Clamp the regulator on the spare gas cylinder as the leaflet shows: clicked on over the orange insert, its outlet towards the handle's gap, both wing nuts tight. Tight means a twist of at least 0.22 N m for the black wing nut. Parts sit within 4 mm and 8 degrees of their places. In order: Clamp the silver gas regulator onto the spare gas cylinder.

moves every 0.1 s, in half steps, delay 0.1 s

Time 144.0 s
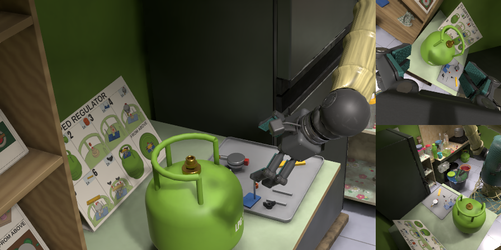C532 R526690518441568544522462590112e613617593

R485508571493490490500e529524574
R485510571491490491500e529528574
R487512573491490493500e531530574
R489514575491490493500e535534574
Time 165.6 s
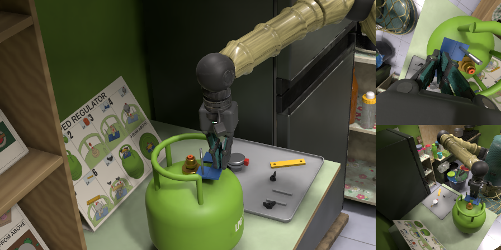C532 R505721559501600500404501529006e600655633

R494508500
hold
hold
hold
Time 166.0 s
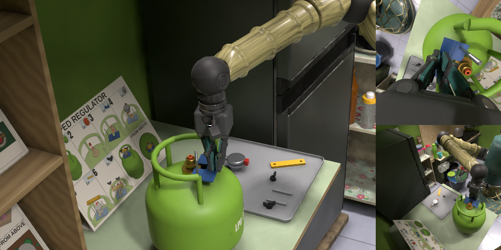C532 R502723560500600500404500529006e599656633

R498500500
R496498500
R492498501
R490498501
R490498503
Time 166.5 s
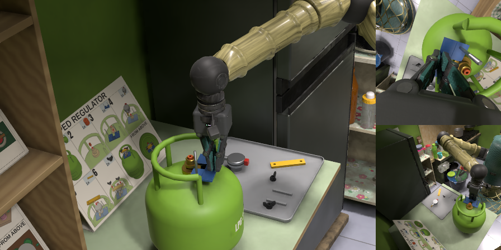C532 R501723560501600500404501529006e598656632

R490498503
R490498503
R488498503
R488498503
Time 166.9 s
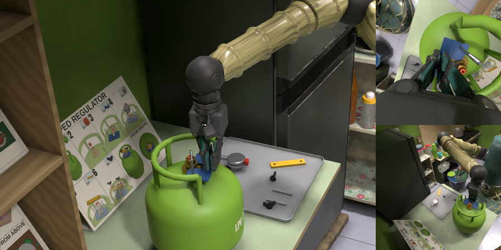C532 R499723561501600500404501529006e597657632

R490498503
R490498503
R490498503
R492498503
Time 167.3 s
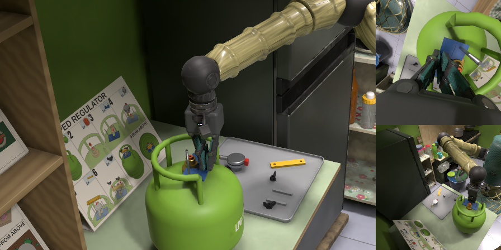C532 R496723562501600500404501529006e595657631

R494498502
R494498500
R494498500
hold
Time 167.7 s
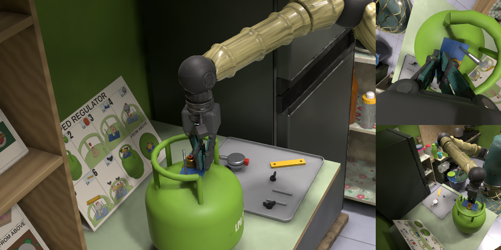C532 R495723562501600500404501529006e594658631

hold
R500498500
hold
hold
hold
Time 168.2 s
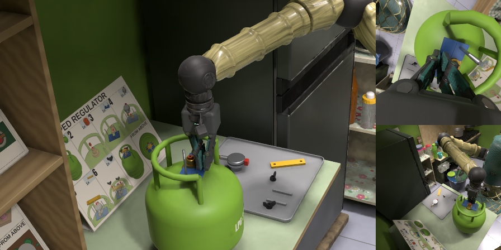C532 R495723562501600500404501529006e594658631

hold
hold
R500500500500500500510
hold
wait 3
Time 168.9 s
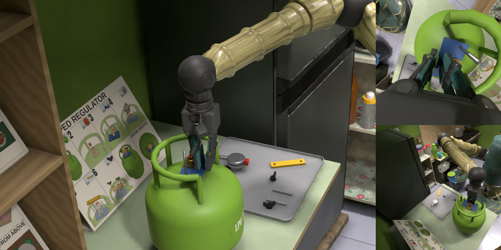C532 R495723562501600500404501529016e594658631

hold
R500486500
R500470498
R500446498
R500428500500500502540
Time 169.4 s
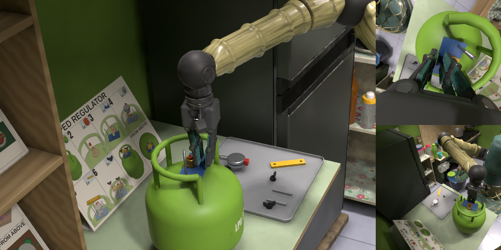C532 R495718562501600499404501529016e595657630

R503426508502502506540
R507434520505508512540
R517448549508520530540
R527458576513530549540
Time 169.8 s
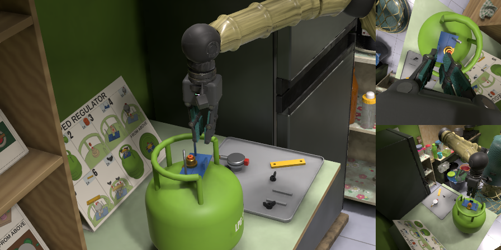C532 R496703566493600502406493533016e600650629

R537458596512534561540
R537460602509536566540
R537476604500540560520
R538494606492540553500e621536566
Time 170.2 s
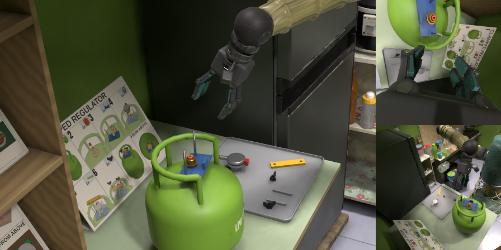C532 R505694590449584518436448557079e636646645

R537522604483540539500e599554565
R539548596476540524500e576560557
R534570584470540508500
R529582574468538496500
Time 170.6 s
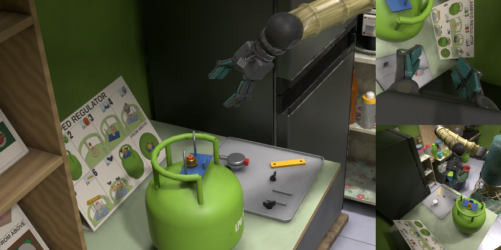C532 R512701609438575523466448578079e651656655

R527590566467536486500
R526596560469534480500
R524600556468536476500
R524600552470536472500
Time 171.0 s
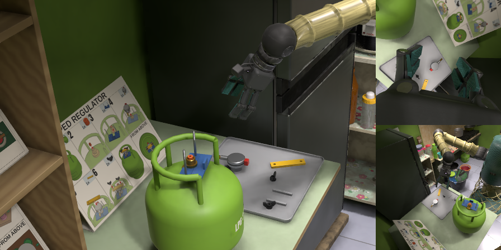C532 R518722624453586517486473595079e656667662

R524600552474536470500e479534514
R524600552476538470500e477536514
R524600552478540469500
R522598551482538469500
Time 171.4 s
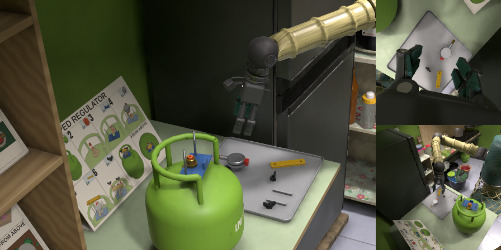C532 R524747638480598507515496599079e651676666

R519598545486534473500
R517596537490528477500
R514584525493518484500
R505564510497508492500
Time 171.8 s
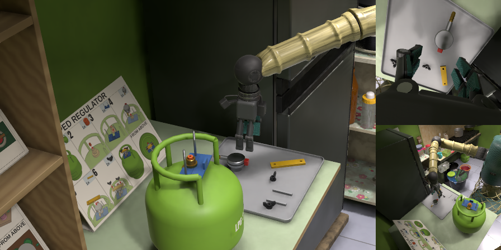C532 R528766646497600500534500594079e646681667

R502544502
R500526498
R500510500
R500502500
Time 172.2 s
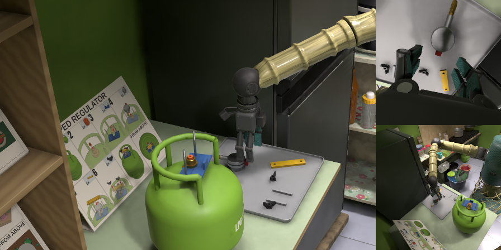C532 R528775647500600500536500593079e642684668

hold
hold
R492502501
R480506505
R465512511
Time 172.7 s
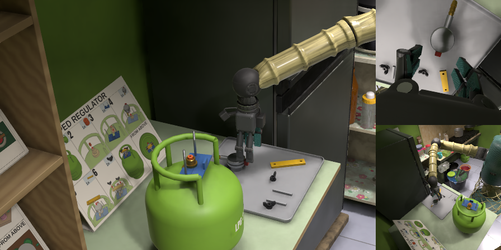C532 R527776647499600500536500593079e640684667

R455518513
R463524511
R476530506
R488524503500500500500
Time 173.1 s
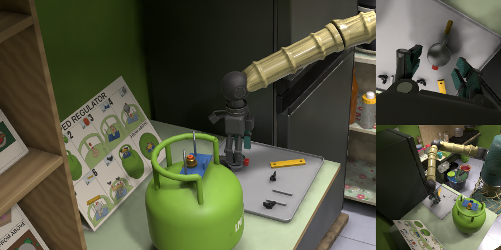C532 R519780650500600500536500593079e633686666

R496518500
hold
R502500498
hold
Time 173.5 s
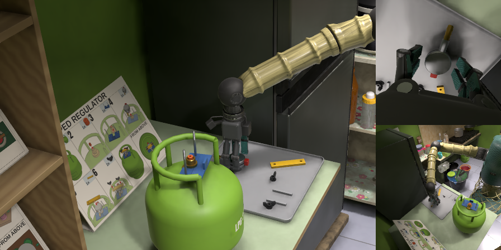C532 R518784650500600500536500593079e631687666

R500500498500500500460
R500500500500500500460
R500498500500500500460
R500498498500500500460
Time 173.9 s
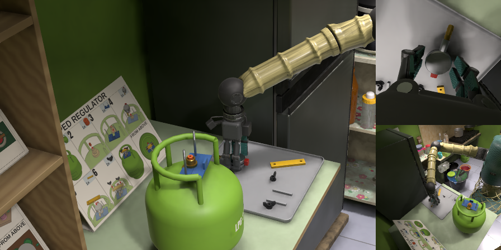C532 R518784650500600500536500593054e631687666

R500498498500500500490
R500498498500500500490
R500498500500500500490
hold
hold
R500498498
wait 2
R500484498
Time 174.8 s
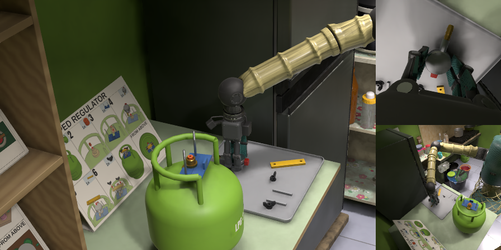C532 R518784650500600500536500593053e631687666

R498464496500496500500e508492499
R491436485500478500500e504484496
R484414471502458500500e497474490
R477402460502442500500
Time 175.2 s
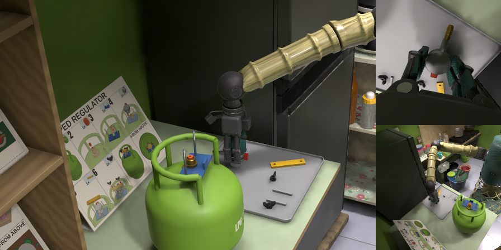C532 R516774648500600500525500597053e632684665

R473398454500430500500
R471398452500426500500
R471398452500428500500
R473398452500428498500
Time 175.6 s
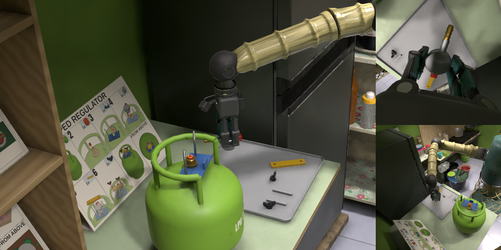C532 R511755639500600500478499598053e629678662

R473398452500428498500
R470398450500426500500
R471398452500426500500
R470402450500426500500
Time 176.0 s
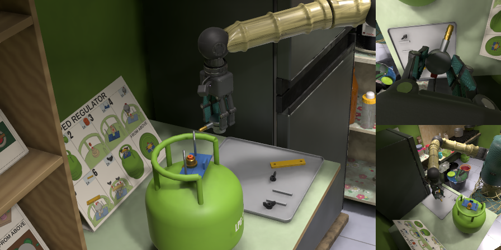C532 R504729627500600501425500566053e621670655

R468408448500428500500
R468414446500428500500
R466420442500428498500
R464430438500428500500
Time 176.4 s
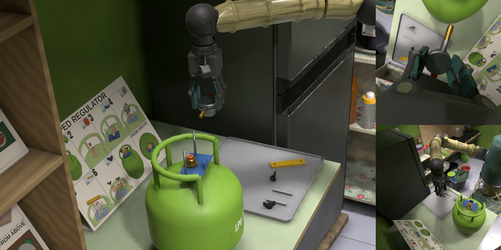C532 R497709616500600500401500515053e612664647

R461440435500426500500
R459452431500426500500
R455464425500428500500
R450482417502428500500
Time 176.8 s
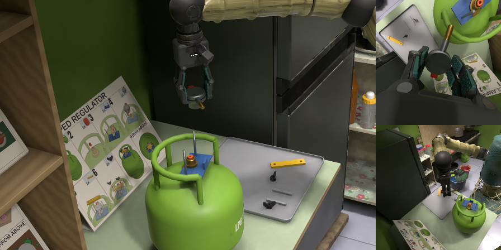C532 R490698603500600500406500466053e602662641

R448496411502428500500
R445508408500428500500
R446514410498432500500
R454520423500442500500
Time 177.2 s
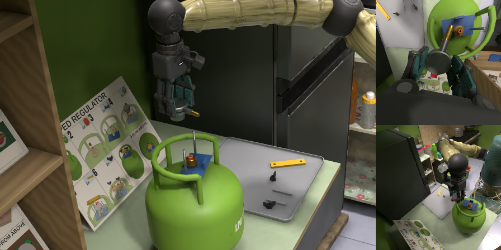C532 R478697584500600501439501421053e587664629

R466522438500454502500
R481520463500472502500
R491516485500488500500
R498508496
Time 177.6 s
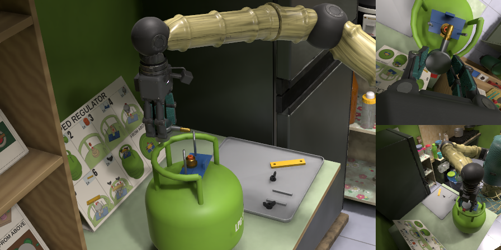C532 R470702570500600501470501404053e577668621

hold
hold
hold
hold
hold
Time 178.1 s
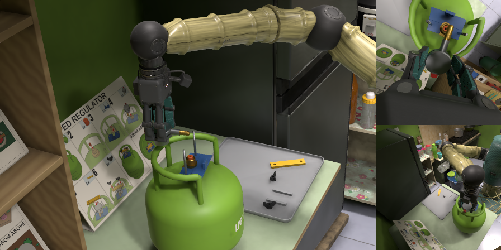C532 R470703569500600501471501404053e577668621

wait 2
R512500497
R528500492
R545498487498498500500
R559496482
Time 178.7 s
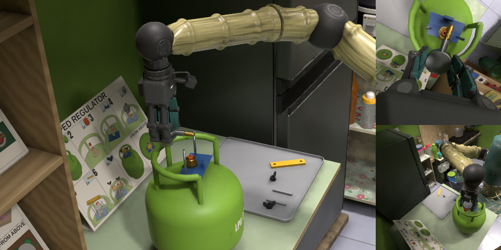C532 R474703568500600501471501404053e578668623

R559498482
R551500484
R533504490
R516508495
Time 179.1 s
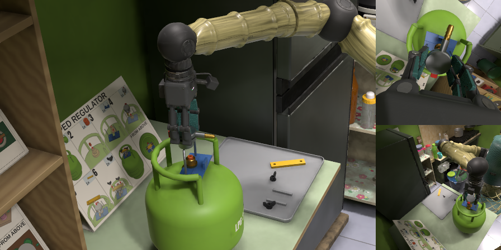C532 R486704565499600500472500404053e585666629

R504506498
hold
hold
hold
R500502500
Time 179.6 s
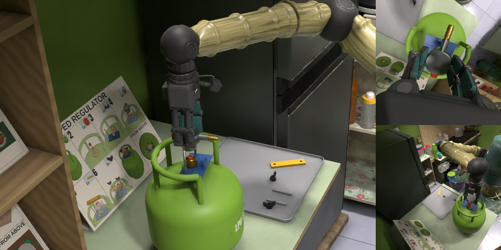C532 R487705565500600500472500404053e586667630

R500506498
R502508498500500502500
R502508500
R500508500
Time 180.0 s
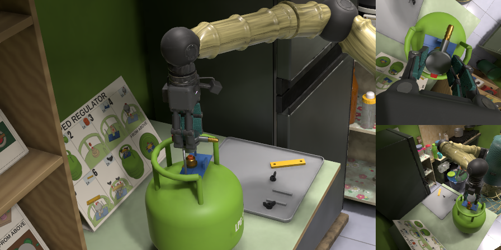C532 R487706564499600500472500404053e587667631

R500508500
R500510498
R500508498
R500508500
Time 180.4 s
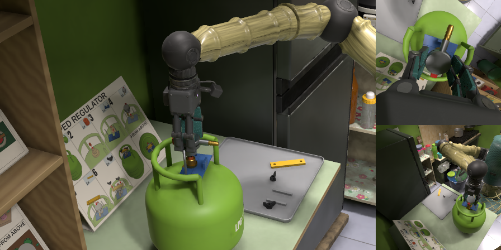C532 R487709565499600500471500404053e586668631

R500508500
R502510498
R502510498
R500508500
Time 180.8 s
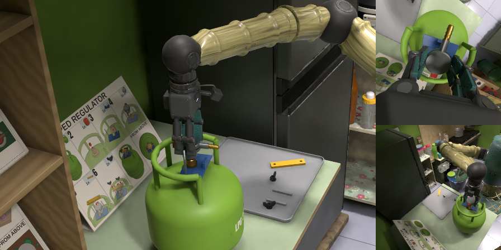C532 R487712564499600500472500404053e586669632

R500508500
R500508500
R500508500
R500510500
